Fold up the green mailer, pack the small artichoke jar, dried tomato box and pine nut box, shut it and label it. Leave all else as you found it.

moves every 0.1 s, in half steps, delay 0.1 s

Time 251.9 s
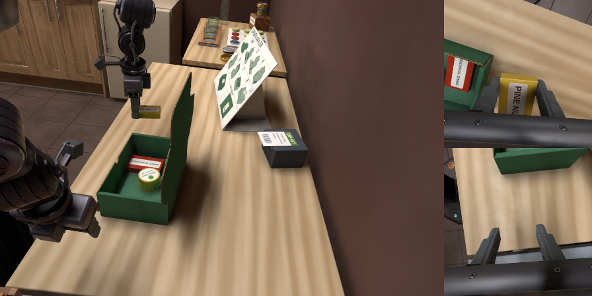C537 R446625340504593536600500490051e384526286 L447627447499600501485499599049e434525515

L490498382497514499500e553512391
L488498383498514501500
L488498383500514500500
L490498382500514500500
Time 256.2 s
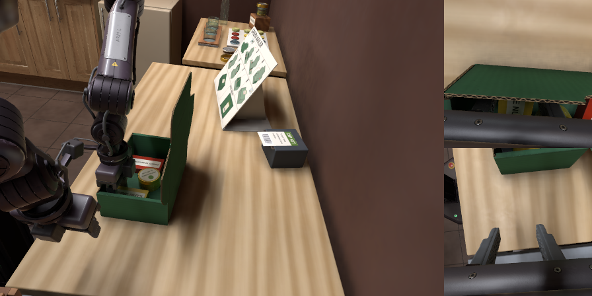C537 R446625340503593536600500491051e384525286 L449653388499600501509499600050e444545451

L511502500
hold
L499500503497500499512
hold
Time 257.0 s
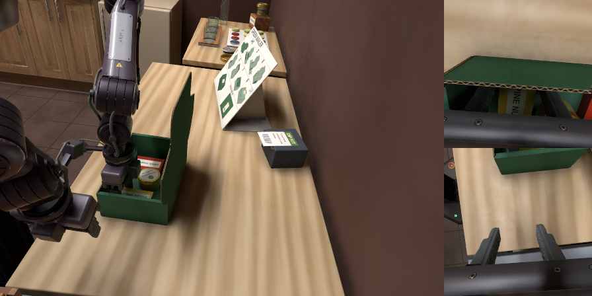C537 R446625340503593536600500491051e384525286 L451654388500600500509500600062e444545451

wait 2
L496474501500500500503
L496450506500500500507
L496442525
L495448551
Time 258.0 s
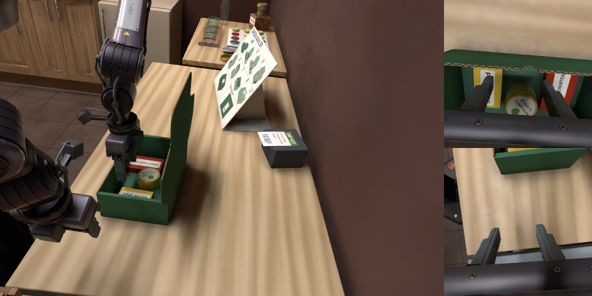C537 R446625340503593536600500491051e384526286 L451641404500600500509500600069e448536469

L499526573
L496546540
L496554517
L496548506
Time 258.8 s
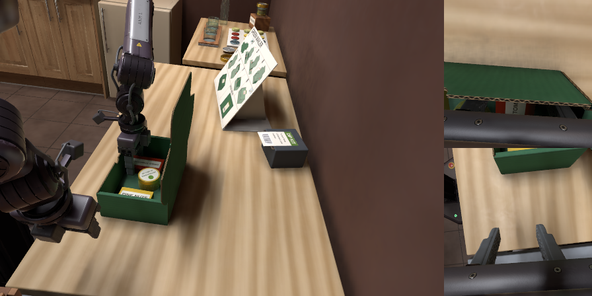C537 R446625340503593536600500490051e384526286 L451654421500600500509500600069e446540481

hold
hold
hold
hold
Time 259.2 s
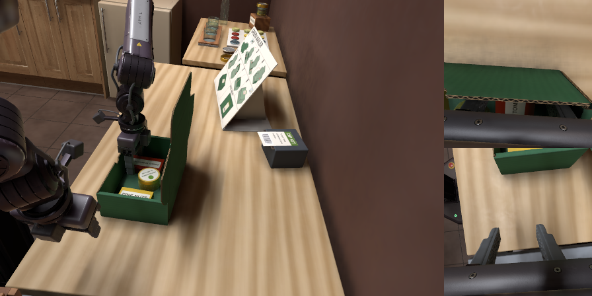C537 R446625340503593536600500491051e384526286 L451654421499600500510500599069e446540481

hold
L496498501500498500497
L499498503
L503496501500500500490
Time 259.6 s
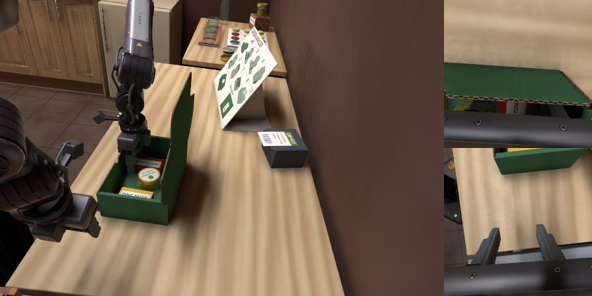C537 R446625340503593536600500491051e384526286 L451654421499600500509500600055e446540481

L509494501500502500490
L513496500
L509498501500500500504
hold
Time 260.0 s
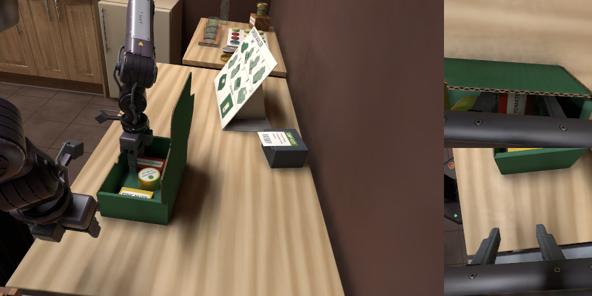C537 R446625340503593536600500491051e384526286 L453653421499600500510500599050e447540480

hold
L499498503500500500497
L501498502499500498500
L504500500499500498497
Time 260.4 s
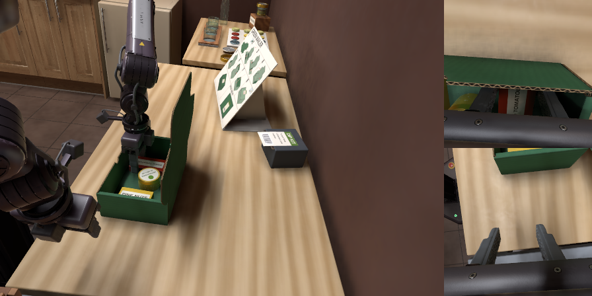C537 R446625340503593536600500491051e384526286 L454653421499600500510500600055e447540480

L509500501
L509500501
L509502501499500498497
L505502502
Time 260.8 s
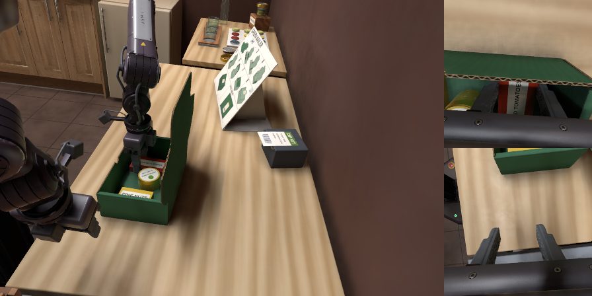C537 R446625340504593536600500491051e384526286 L456653420500600500510500599052e447540480

hold
L501500502500498500518
hold
L499500503
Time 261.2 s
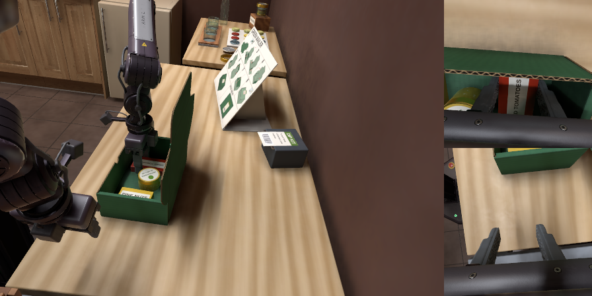C537 R446625340504593536600500491051e384526286 L456653420500600500510500600051e447540480

hold
hold
hold
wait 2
R513490506496500500500 L499470503
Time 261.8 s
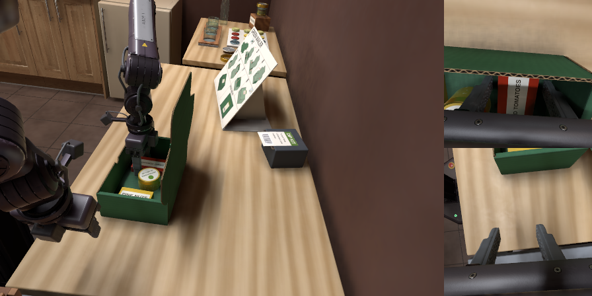C537 R446625340503593536600500491051e384526286 L457654420500600500509500600070e447540480

R529480510490500502500 L499438503
R549466518484500502500 L499410503
R566456522477500502500 L493396511500498500497
R578450526475500503500 L480412544500484500500
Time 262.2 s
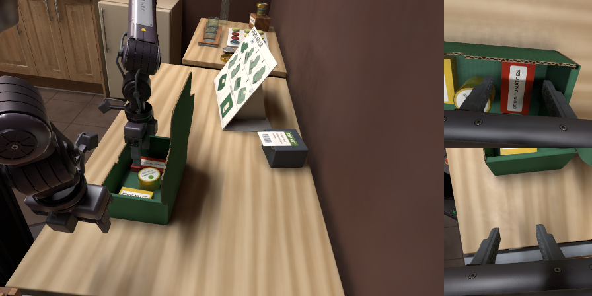C537 R453621342503596529600500491051e391525288 L456642420500600500509500600070e447534484

R583446527473500502500 L468442580501466502500e478466585
R581446528473500502500e597464573 L478462606499458503496e462474604
R571452525475500503500e588450581 L491472621500456500496e448480607
R552462519482500503500e564452570 L499478624500454500500e438482602
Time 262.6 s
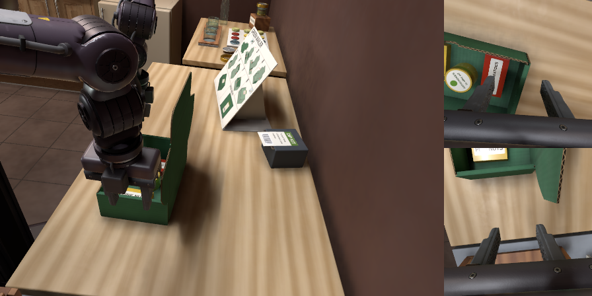C537 R471610347501599510600500491051e412519301 L452627435500600500488500599065e443525502

R534474511487500500500e541462553 L505478622500454500500
R515488501 L506476619501454502500
L507472617503454501495
L517470613502448499500
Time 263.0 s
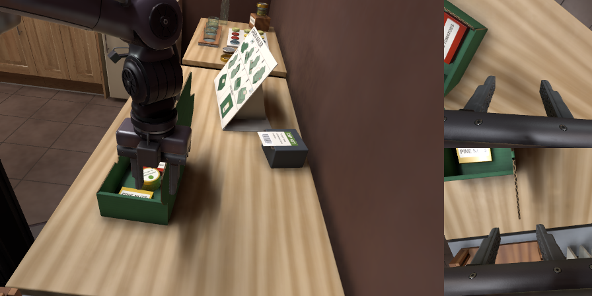C537 R480604350500600500600500490051e421511312 L454622463500600499454501589063e426521524

L531466595500442500497
L559464533500438500500
L583464465503440501500e573482449
R501500497500500500500 L588466422503446501500e597478423
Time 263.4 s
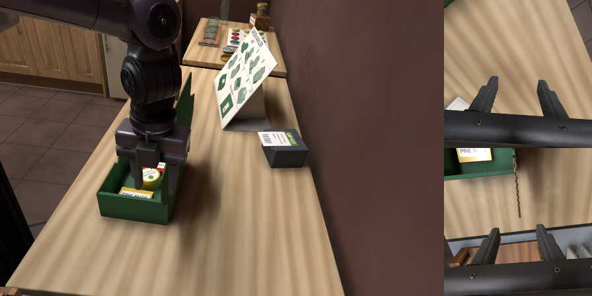C537 R480604350500600500600500490051e421511311 L461615482501600499421501561055e415520533

L585466408502454499496e590470415
L576468412500458500500e579464409
L569470421499460498500e566472409
L552478440499468498500e549484424
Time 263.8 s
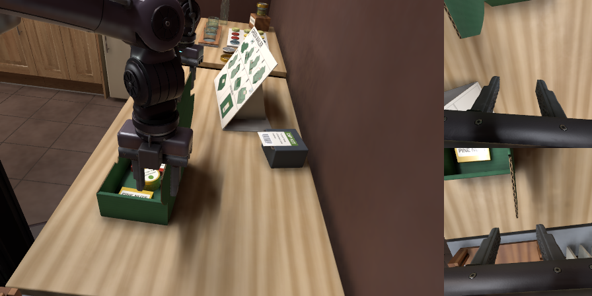C537 R481605350500600500600500490051e421511312 L481608464499600500404499527051e434513515

L534486460500478500500e533488441
L516492481e517490466
L504496494499498498500
hold
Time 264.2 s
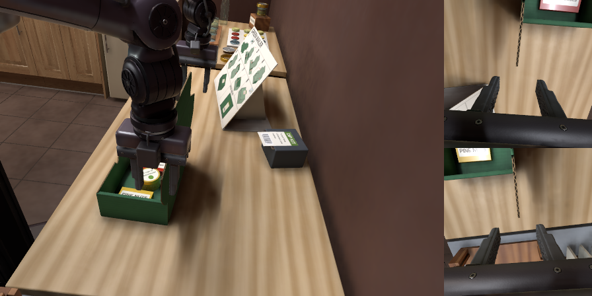C537 R480604350500600500600500490051e421510312 L490604454499600500400499510051e441510503

hold
hold
R500514517500500500485 L495514481500500500485
R502530535501498502471 L492528462501498502471
